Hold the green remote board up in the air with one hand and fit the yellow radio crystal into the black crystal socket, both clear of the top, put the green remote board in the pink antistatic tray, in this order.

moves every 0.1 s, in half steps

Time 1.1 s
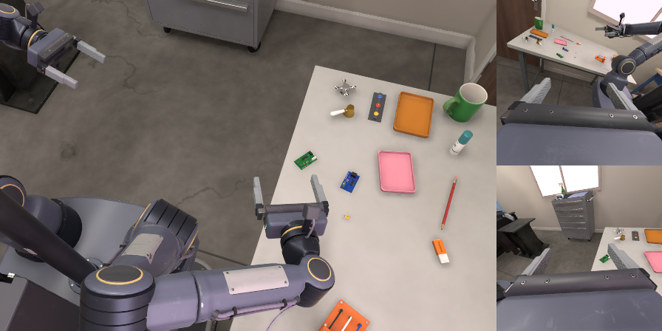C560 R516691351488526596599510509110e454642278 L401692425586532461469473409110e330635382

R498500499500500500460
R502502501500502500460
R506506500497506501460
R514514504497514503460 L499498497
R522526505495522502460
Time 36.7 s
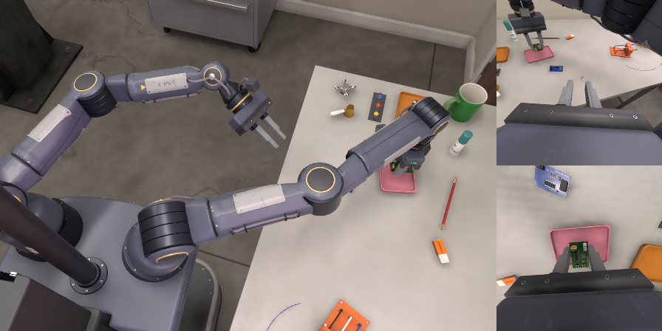C560 R599754392498600500508501600034e534700349 L517723393569548446439498421023e398705419

R499520497
R496508498
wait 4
R496498498
R496500498
R494502498498500499500
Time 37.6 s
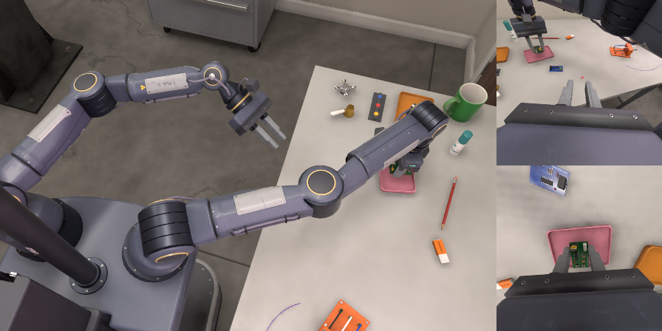C560 R599756392498600500508500600034e534702348 L516723393569548446439498421023e398705419

R494504498
R494508500
R494514500501500498500
R494516500
R496514498
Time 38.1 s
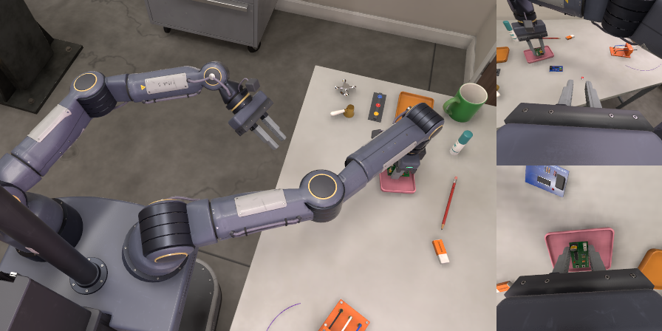C560 R598759393499600499508501600034e535703346 L517723393569548446439498421023e398705419

R496512498
R496510498
R497506497
R497504497
hold
R496502498498500499500
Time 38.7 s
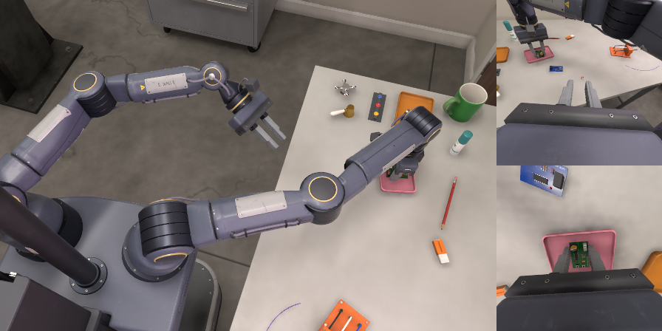C560 R598761393499600500508500600034e535704346 L516723393569548446439498421023e398705419

hold
hold
R496500498
R497498497500500500512
hold
hold
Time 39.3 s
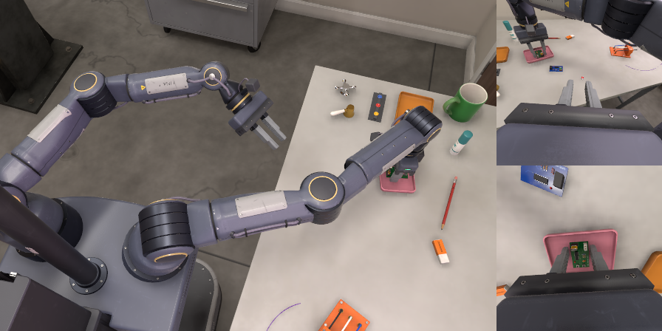C560 R598761393499600499508501600041e535704346 L517723393569548446439498421023e398705419

R496498498
R496496498
R496492498e499490508
R496484498
R496468498501500498500
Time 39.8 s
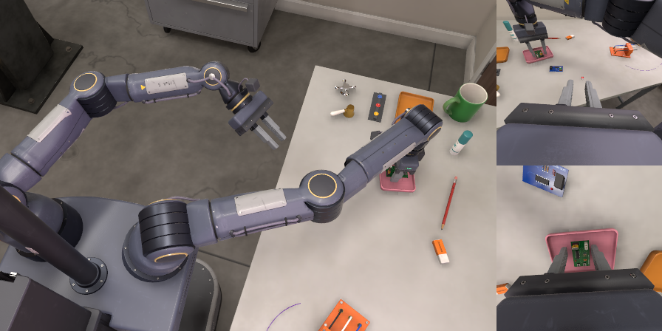C560 R598760393499600499508501600046e535703346 L516723393569548446439498421023e398705419

R494456498502500496500
R491446496503500493500
R486442492505500487500
R479438489509500480500
R473440486513500475500
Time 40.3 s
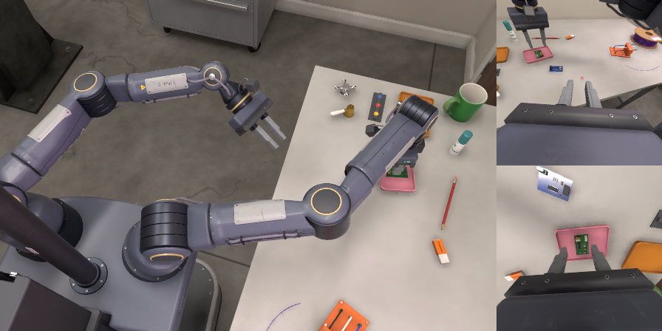C560 R595746391511599503508496600046e536694334 L517723393569548446439498421023e398705419

R469438487515500469500
R467440486515500469500
R469446487514500471500e476448427
R472454488510500476500e476456444
R480466491507498483500
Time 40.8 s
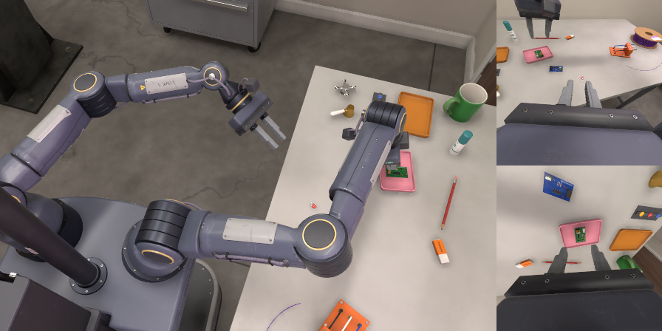C560 R588732388536592514505483598046e530681312 L516723393569548446439498421023e398705419

R486478496507498490500
R493490497
hold
hold
hold
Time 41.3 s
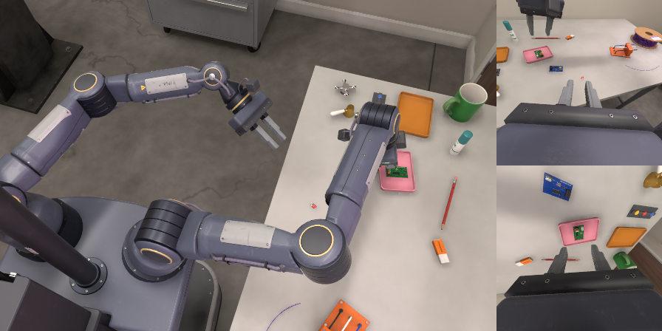C560 R587731388538591516504481598046e529679308 L517723393569548446439498421023e398705419

hold
hold
hold
hold
hold
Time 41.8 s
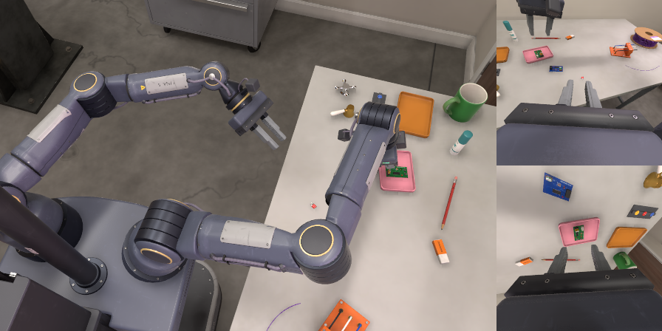C560 R587731388538591516504481598046e529679308 L516723393569548446439498421023e398705419

done
